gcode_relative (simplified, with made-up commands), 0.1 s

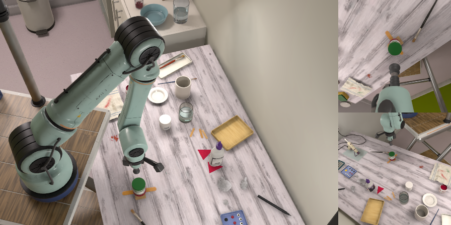R 495 79 165, 0 0 -100, 0 -100 0, 40. Camera 718 -503 1403, -11 57 -82, 98 21 2

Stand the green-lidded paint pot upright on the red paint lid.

M2
